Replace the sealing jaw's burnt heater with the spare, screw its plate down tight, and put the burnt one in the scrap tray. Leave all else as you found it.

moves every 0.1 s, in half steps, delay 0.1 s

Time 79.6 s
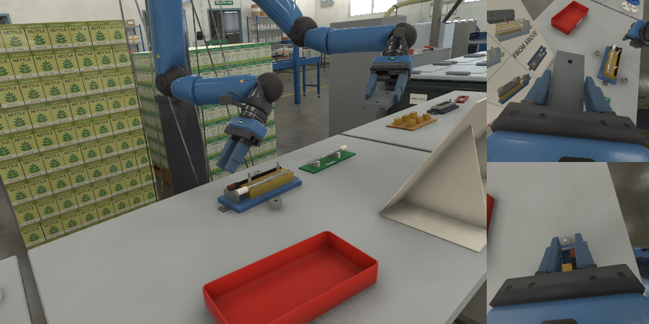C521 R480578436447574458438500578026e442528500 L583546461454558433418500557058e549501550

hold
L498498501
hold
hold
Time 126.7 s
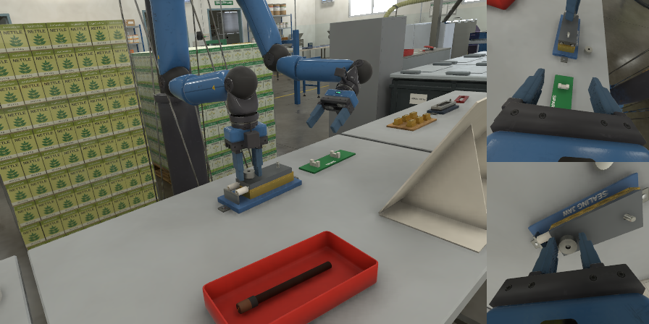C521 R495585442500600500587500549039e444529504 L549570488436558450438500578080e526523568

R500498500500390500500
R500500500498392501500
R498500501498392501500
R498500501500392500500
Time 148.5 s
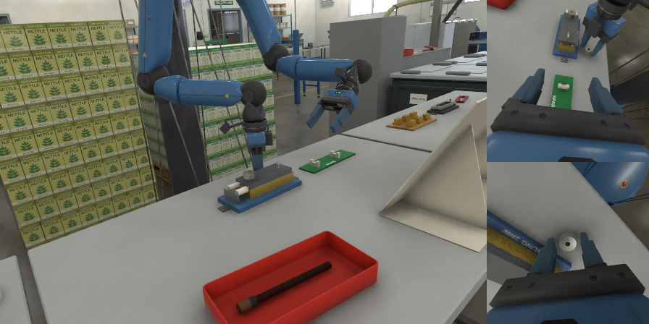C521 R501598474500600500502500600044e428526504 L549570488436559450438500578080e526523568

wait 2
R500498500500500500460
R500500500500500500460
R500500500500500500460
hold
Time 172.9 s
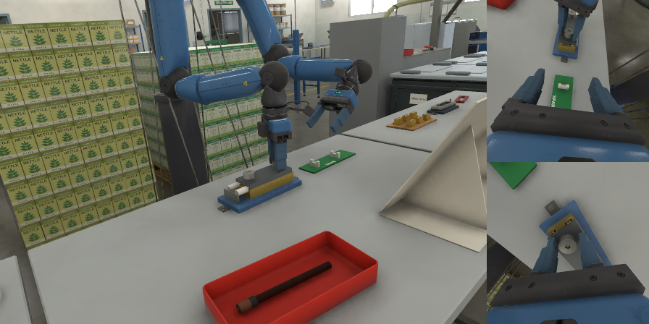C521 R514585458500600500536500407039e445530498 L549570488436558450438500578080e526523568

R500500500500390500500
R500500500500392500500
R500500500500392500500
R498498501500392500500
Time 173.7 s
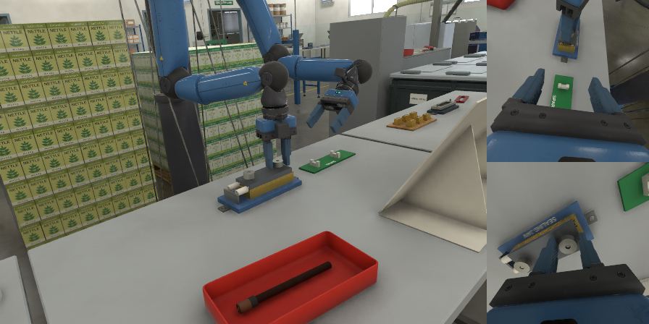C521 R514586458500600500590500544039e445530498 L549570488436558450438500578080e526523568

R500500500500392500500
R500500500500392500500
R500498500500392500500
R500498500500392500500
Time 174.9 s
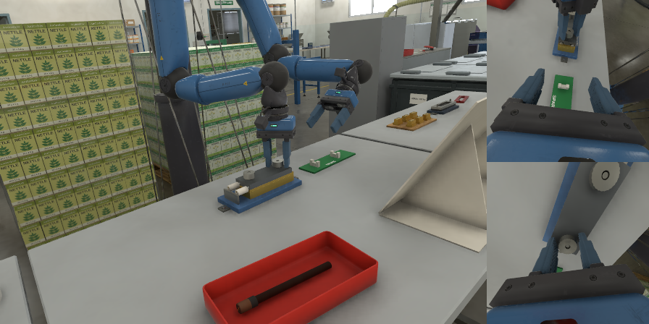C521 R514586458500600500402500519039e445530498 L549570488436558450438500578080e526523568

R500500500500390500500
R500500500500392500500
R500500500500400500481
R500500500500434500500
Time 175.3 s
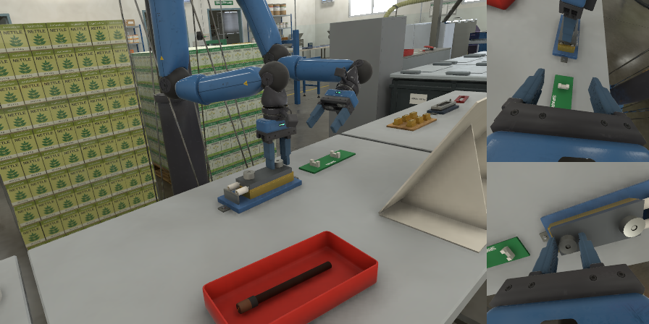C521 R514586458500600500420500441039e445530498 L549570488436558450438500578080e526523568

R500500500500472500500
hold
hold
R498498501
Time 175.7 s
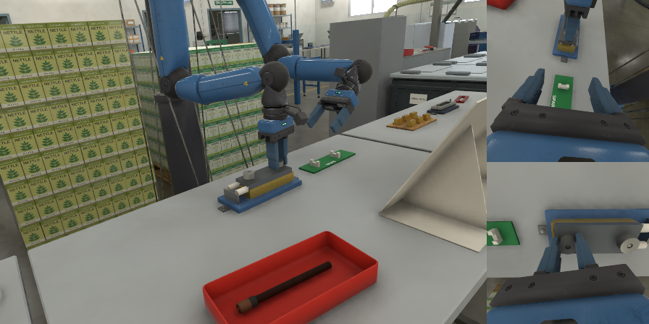C521 R514586457500600500434500425029e445530498 L549570488436558450438500578080e526523568

hold
hold
hold
hold
R498498501500546500500
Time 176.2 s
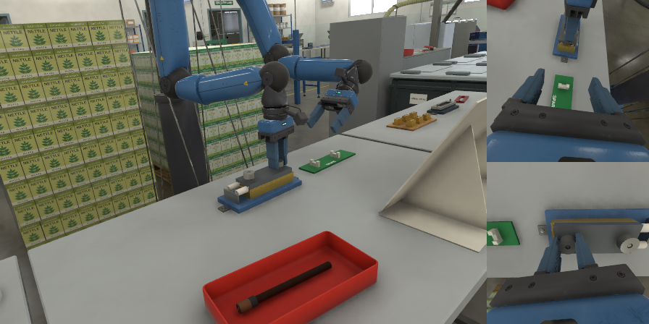C521 R514586457500600500434500425028e445530498 L549570488436558450438500578080e526523568

R498498501500592500500
R498498501500608500500
R498498501500610500500
R498498501500610500500
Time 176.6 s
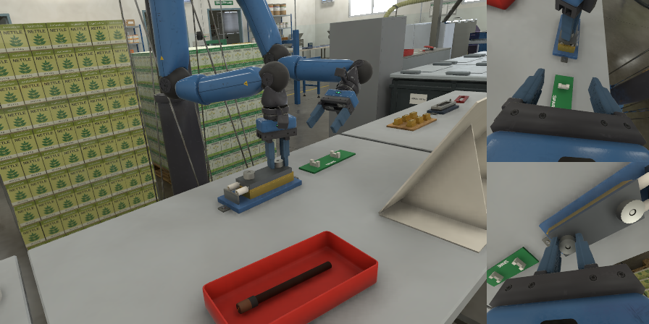C521 R514586457500600500402500481028e445530498 L549570488436558450438500578080e526523568

R500498500500610500500
R500498500499610498500
R500498500499610498500
R500498500500608500500
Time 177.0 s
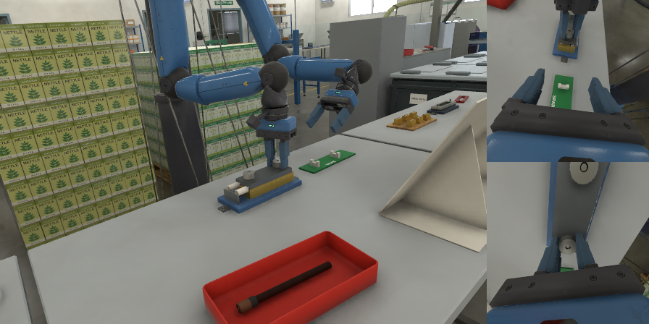C521 R514586457500600500420500561028e445530498 L549570488436558450438500578080e526523568

R500498500500608500500
R500498500500610500500
R500498500500610500500
R500498500500610500500
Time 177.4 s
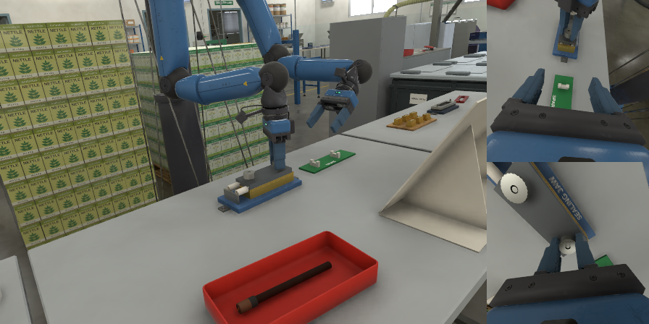C521 R514586458500600500491500600028e445530498 L549570488436558450438500578080e526523568

R500498500500610500500
R500498500500610500500
R500498500500610500500
R500498500500610500500
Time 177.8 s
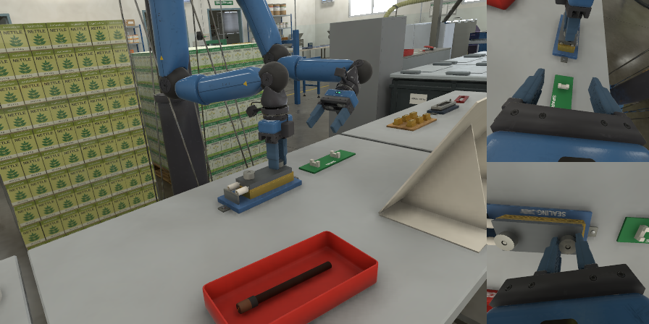C521 R514586458500600500568500573028e445530498 L549570488436558450438500578080e526523568

R500498500500608500500
R500498500500608500500
R500498500500610500500
R500498500500610500500
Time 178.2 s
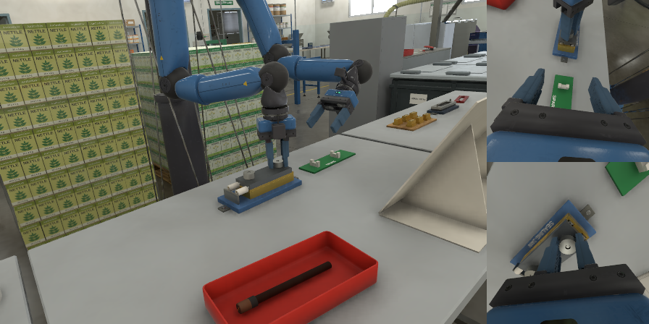C521 R514586458500600500600500499028e445530498 L549570488436558450438500578080e526523568

R500498500500610500500
R500498500500610500500
R500498500500610500500
R499498498500610500500
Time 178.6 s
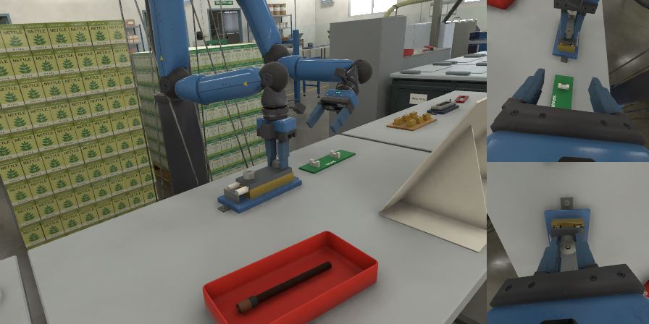C521 R514586458500600500566500425028e445530498 L549570488436558450438500578080e526523568

R499498498500610500500
R500498500500610500500
R498498501500600500511
R498498501500562500500
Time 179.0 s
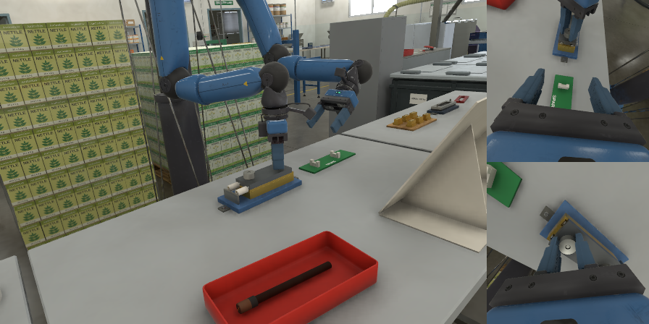C521 R514586458500600500489500401028e445530498 L549570488436558450438500578080e526523568

R498498501500522500500
hold
hold
R500500500
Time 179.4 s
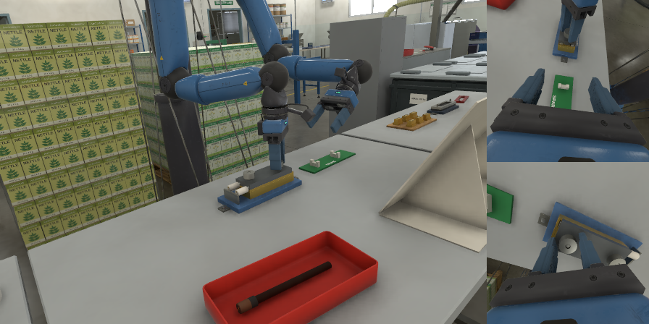C521 R514586458500600500471500404039e445530498 L549570488436558450438500578080e526523568

hold
hold
hold
R500500500500456500500
R500500500500412500500
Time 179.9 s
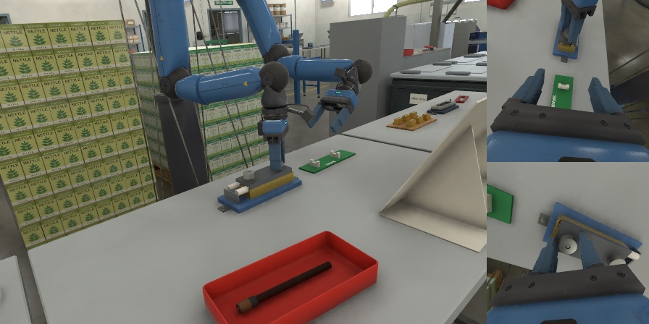C521 R514586458500600500471500404039e445530498 L549570488436558450438500578080e526523568

R500500500500398500500
R500500500500398500500
R499500498500398500500
R497500500500398500500
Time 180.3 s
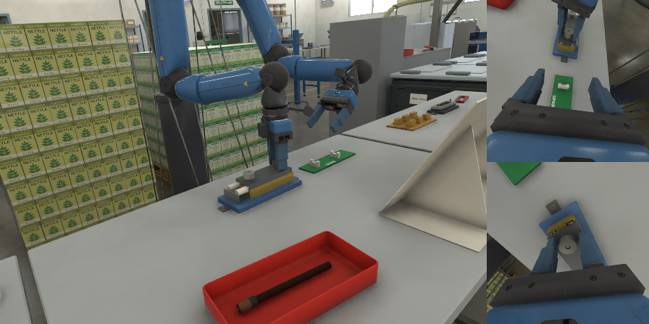C521 R514586458500600500542500409039e445530498 L549570488436558450438500578080e526523568

R498500501500398500500
R500498500500398500500
R500498500500398500500
R500500500500398500500
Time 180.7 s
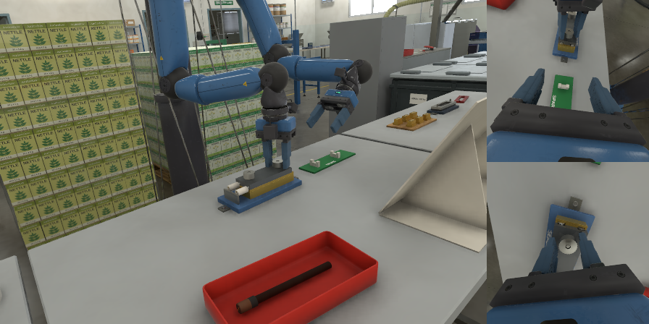C521 R514586457500600500594500465039e445530498 L549570488436558450438500578080e526523568

R500500500500398500500
R500500500500398500500
R500500500500396500500
R500500500498396501500
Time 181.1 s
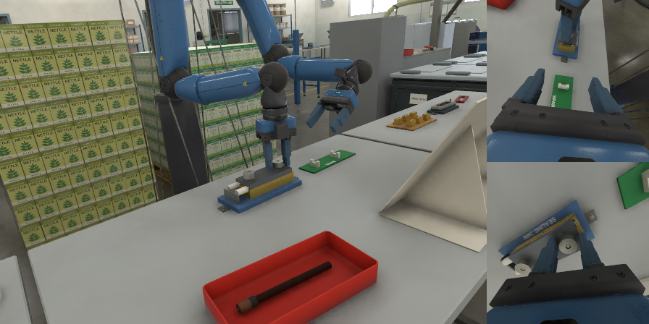C521 R514586457500600500591500541039e445530498 L549570488436558450438500578080e526523568

R500498500498398501500
R498498501500404500481
R500500500500438500500
R500500500500476500500
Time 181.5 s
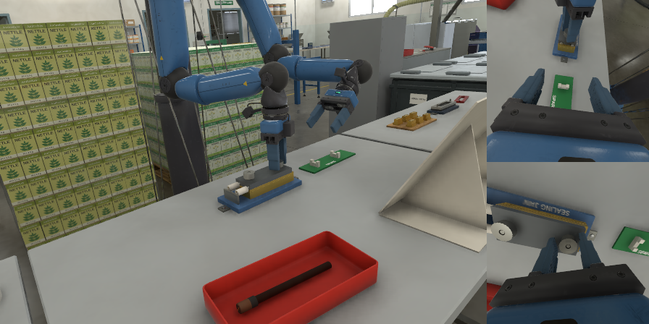C521 R514586457500600500537500593039e445530498 L549570488436558450438500578080e526523568

R500500500500494500500
hold
hold
R500500500500500500491
hold
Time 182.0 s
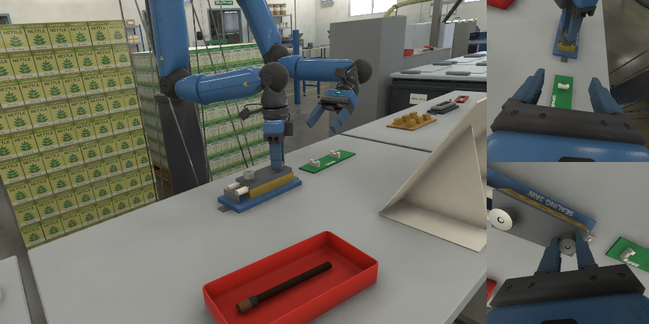C521 R514586458500600500526500596028e445530498 L549570488436558450438500578080e526523568

hold
R500500500500544500500
R500500500500590500500
R500500500500604500500
R500500500500604500500
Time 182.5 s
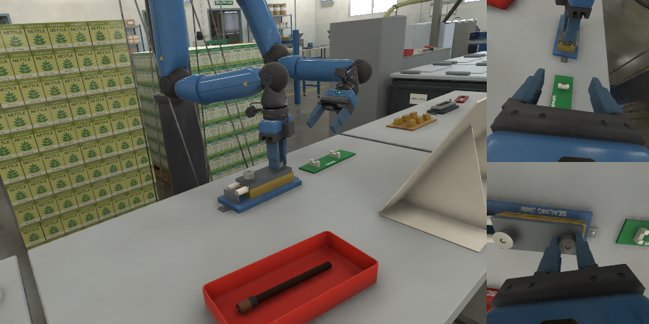C521 R514586458500600500565500576028e445530498 L549570488436558450438500578080e526523568

R500500500500604500500
R500500500500604500500
R500500500500604500500
R500500500500604500500
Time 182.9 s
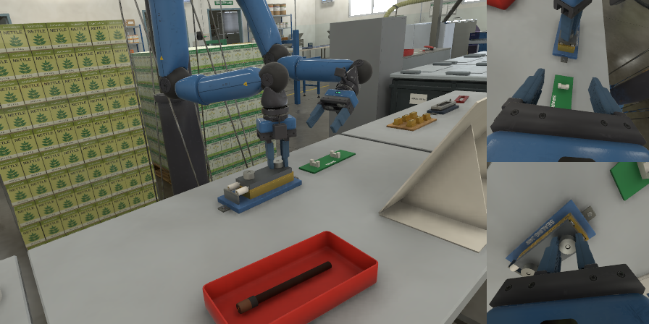C521 R514586458500600500600500508028e445530498 L549570488436558450438500578080e526523568

R500500500500604500500
R500500500500604500500
R500500500500604500500
R500500500500604500500
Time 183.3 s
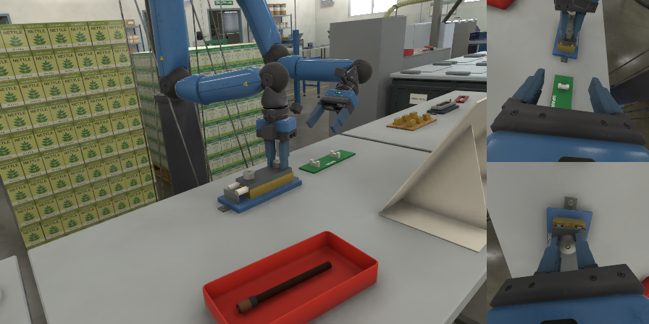C521 R514586458500600500576500434028e445530498 L549570488436558450438500578080e526523568

R500500500500606500500
R500500500500470500500
hold
hold
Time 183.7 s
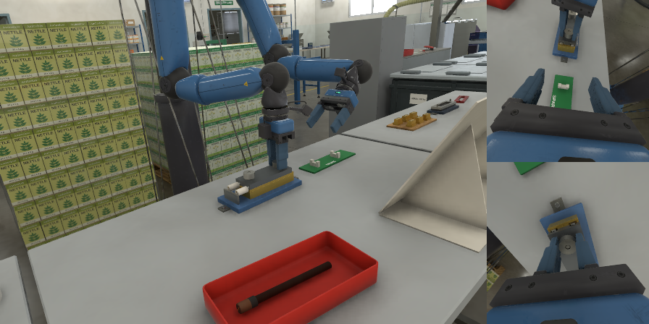C521 R514586458500600500556500417029e445530498 L549570488436558450438500578080e526523568

hold
hold
R500500500500520500500
R500500500500544500500
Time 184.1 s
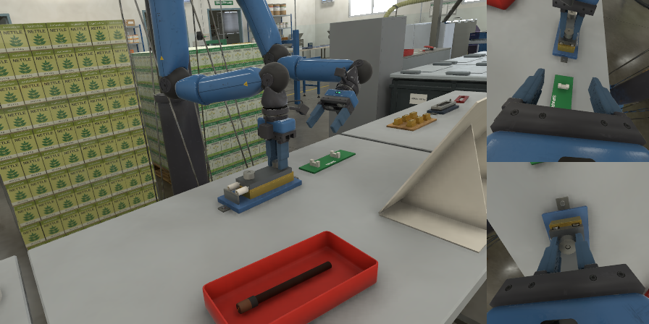C521 R514586458500600500562500422028e445530498 L549570488436558450438500578080e526523568

R500500500500556500500
R499500498500558500500
R499498498500558500500
R500498500500554500516
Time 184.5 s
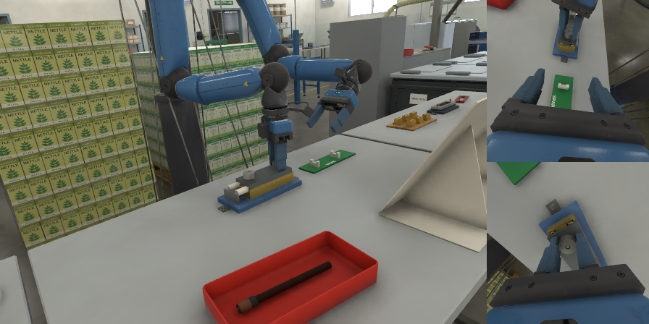C521 R514586458500600500527500404029e445530498 L549570488436558450438500578080e526523568

R502500499500532500500
R502500499500510500500
hold
R500500500500502500500
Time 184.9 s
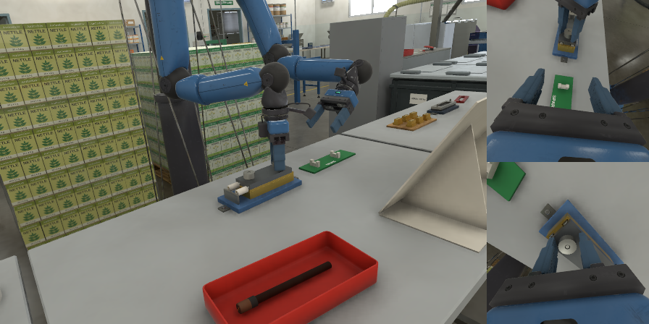C521 R514586457500600500508500400046e445530498 L549570488436558450438500578080e526523568

hold
hold
hold
R498480501
R497460497499500498534
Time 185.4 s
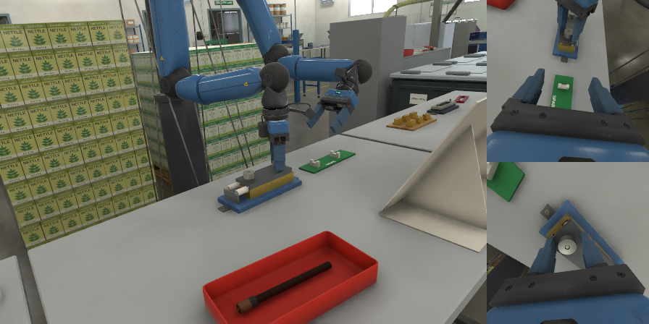C521 R514586457500600500507500400046e445530498 L549570488436558450438500578080e526523568

R486448478499502493500
R471446454498504488500
R459458433499504483500
R450474416498504479500
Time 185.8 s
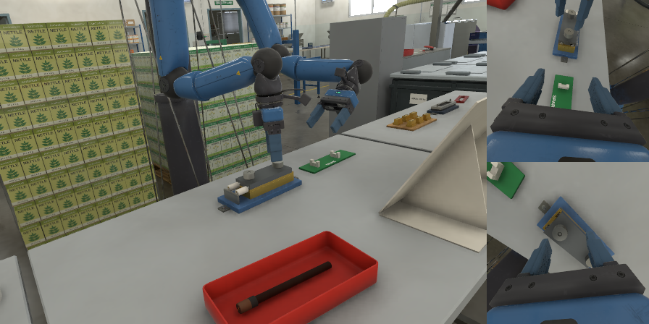C521 R511576452505600499506499400070e444530499 L549570488436558450438500578080e526523568

R447480409496506477500
R445480410496506477500
R442478416495506475500
R436478421495506475500
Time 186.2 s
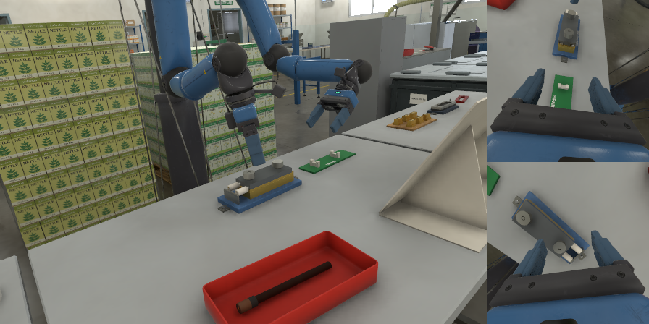C521 R500570433522597498501497400080e447530502 L549570488436558450438500578080e526523568

R426480431496508474500
R417482445498508470500
R415484462499508462500
R416486475498510454500
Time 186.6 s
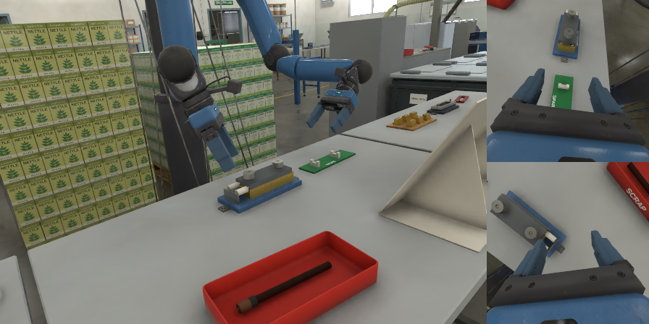C521 R484566418542590494495496400080e451530500 L549570488436558450438500578080e526523568

R414488491498510452500
R416488503500510453500
R434490509500506466500
R457496511500504479500
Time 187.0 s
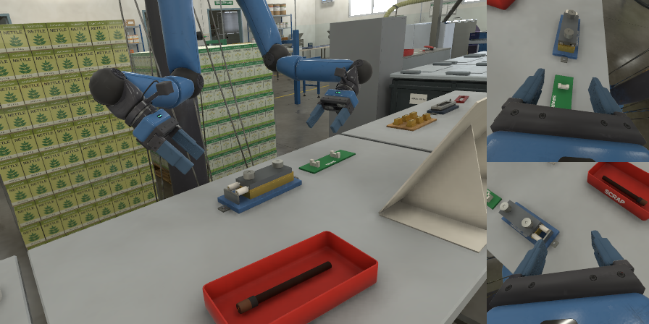C521 R465563416571569489486498401080e453530496 L549570488436558450438500578080e526523568

R478498505501502489500
hold
hold
hold
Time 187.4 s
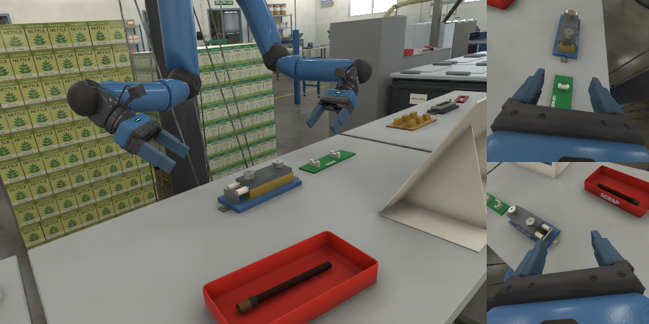C521 R459562417578561487484500401080e452530494 L549570488436558450438500578080e526523568

hold
hold
hold
hold
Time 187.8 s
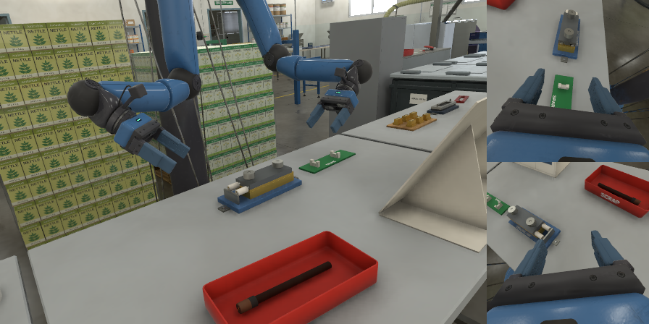C521 R459562417578562488485500401080e452530494 L549570488436558450438500578080e526523568

hold
hold
hold
hold
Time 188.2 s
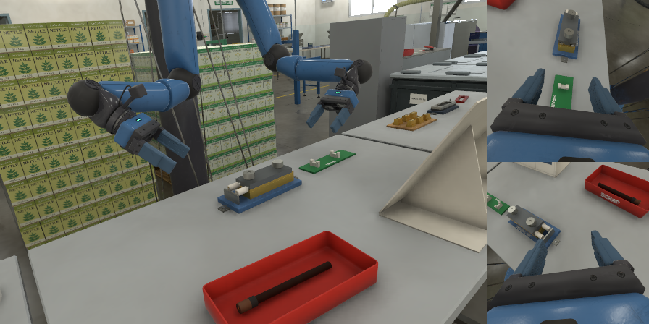C521 R459562417578562488485500401080e452530494 L549570488436558450438500578080e526523568

done
